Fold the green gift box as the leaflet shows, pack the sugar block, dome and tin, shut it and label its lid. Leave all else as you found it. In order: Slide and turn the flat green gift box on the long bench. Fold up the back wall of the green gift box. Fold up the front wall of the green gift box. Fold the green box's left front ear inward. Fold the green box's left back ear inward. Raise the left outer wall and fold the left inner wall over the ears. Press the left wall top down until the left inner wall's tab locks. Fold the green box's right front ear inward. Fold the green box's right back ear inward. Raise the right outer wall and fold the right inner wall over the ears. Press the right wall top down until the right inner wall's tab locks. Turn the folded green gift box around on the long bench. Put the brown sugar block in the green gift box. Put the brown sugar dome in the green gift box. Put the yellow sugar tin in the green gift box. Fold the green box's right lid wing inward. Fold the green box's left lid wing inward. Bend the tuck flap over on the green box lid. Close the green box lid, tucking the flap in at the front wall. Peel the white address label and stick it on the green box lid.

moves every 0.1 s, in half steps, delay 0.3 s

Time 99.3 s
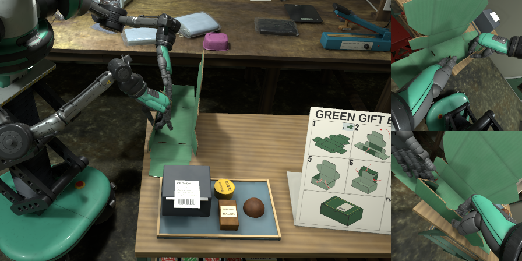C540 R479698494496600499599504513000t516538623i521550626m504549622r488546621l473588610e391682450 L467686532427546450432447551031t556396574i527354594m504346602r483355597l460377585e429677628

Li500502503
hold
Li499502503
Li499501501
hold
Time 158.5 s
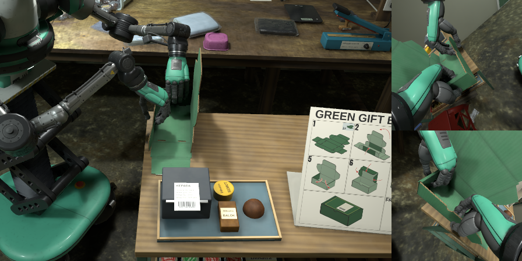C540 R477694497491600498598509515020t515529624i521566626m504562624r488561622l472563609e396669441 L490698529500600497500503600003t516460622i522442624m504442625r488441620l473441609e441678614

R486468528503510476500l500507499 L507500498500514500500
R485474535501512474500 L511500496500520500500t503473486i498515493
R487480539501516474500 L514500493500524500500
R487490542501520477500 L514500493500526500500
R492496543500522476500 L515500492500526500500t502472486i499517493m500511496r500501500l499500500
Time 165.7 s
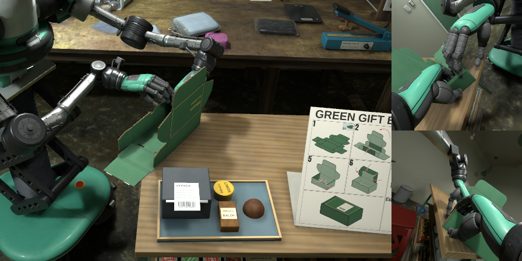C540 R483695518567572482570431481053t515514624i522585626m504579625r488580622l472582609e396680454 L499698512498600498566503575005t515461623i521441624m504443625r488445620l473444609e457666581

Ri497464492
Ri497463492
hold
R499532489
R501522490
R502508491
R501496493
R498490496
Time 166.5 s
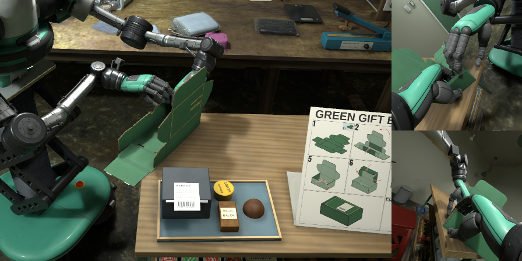C540 R483695518567572482570431481054t515514624i521586625m504579625r488580622l472582609e396680454 L499698512498600497566503575005t515461623i521441624m504443625r488445621l473444609e457666581

R497498495
R495508493i500478493
R495520493i501484494
R495530493i500487496
R495536493i500489497
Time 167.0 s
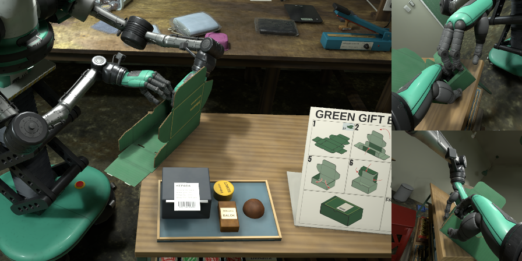C540 R483691518565574481571433481045t515514624i519568624m504579625r488580622l472582609e397679454 L499699512498600498567503575005t515461623i521440625m504443625r488445621l473444609e457666581

R497540492i500489497
R501544490i501488498e494504495
R503548487i500487498 Lt499493497i499508497m501503499r500502499
R506546487
Ri500485499
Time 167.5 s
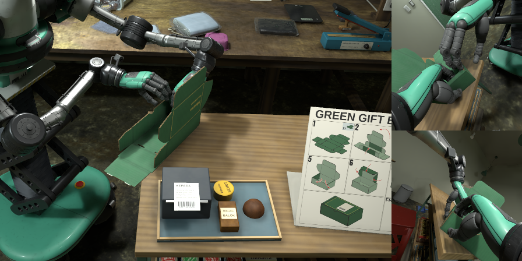C540 R482692518566573482570432481048t515514624i520574624m504579625r488580622l472582609e396680453 L499699512498600498566503575005t515461623i521440625m504443625r488445621l473444609e457666581

hold
hold
Ri499480498 L504504501
hold
R512536489i499479498 Lt500494498i500506498m500502499
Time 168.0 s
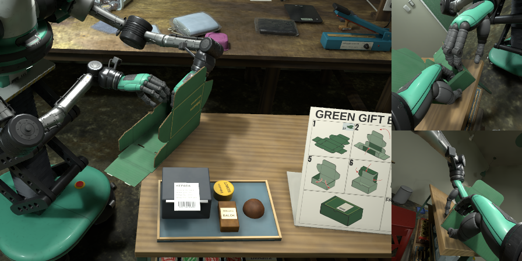C540 R481694517567572482569430481051t515514624i521582625m504579625r488580622l472582609e395680453 L499699512498600498566503575005t514462623i520441624m505443625r487445620l473444609e457666581

R511538491i499478498 Lt500498500i500502500m500501500r500501500
Lt500501500i500499500m500499500r500499500
R508540491 Lt500501500i500499500m500498500r500498500l500498500
Ri500476497 Lt500502500i500498500m500498500r500497500l500497500
Lt500502500i500498500m500498500l500497500
Ri500474496
R509538492i499473496 Lr500499500
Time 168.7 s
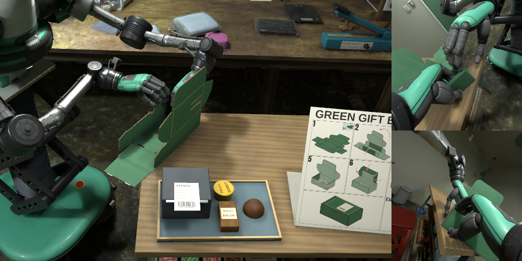C540 R480694518568571482569430481052t515514624i521583626m504580625r488580622l472582609e395680453 L499699512498600498566503575008t514464623i520439625m504442626r487444620l473444609e457666581

Rm499499500 Lt500502500m500497500r500497500l500497500
Ri499472495 Lt500503501r500495501l500494500
Ri499471495m500498500 Lt501503501l500494500
Ri499470494 Li500500501r500497501
Lt501501500
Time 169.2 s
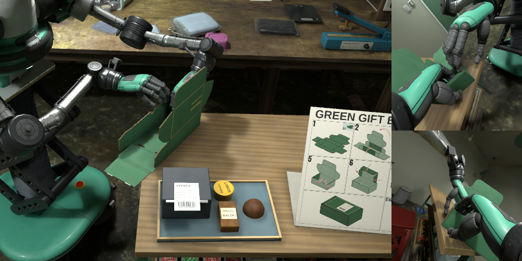C540 R481694518568571482568430481053t515514624i521584626m504580625r488580622l472582609e395680453 L499699512498600498567503575013t514466623i520437625m504439626r487441620l473440609e457666581

Ri499469493 Lt500501500
Ri499468493
L507504498
Ri500467492m500499499 L508506497
L508506497
hold
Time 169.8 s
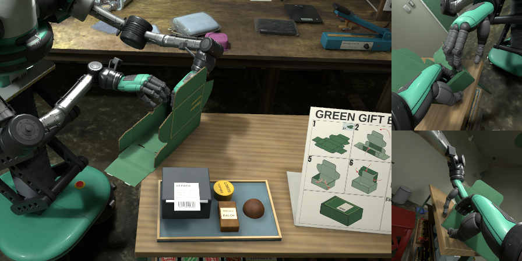C540 R481694518568571482568430481052t515514624i521583625m504579626r488580622l472582609e395680453 L499699512498600498566503575017t515469624i520437626m504437626r487437621l473434609e457666581

Ri499467492
hold
Rm500501500 Lt500502500i501498500m500498500r500498500l500498500
Lt500508500i501492500m500492500r500492500l500493500
Lt500513500i500487500m500487500r500489500l500488500
Lt500514500i500486500m500487500r500489500l500487500
Rm500500501 Lr500491500l500491500
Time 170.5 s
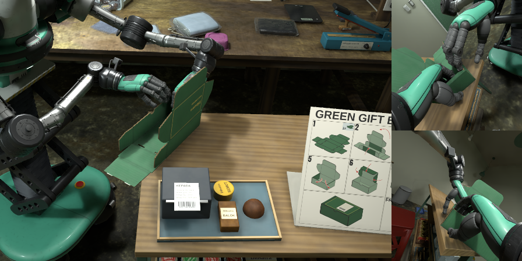C540 R481694517568571482568430480052t515514624i522582625m504579625r488580622l472582609e395680453 L499699512498600498567503575020t515470624i521436626m504436626r487435622l473433609e458666580

hold
Lr500497500
hold
L506502500
L506488500
Ri498467492 L506470500
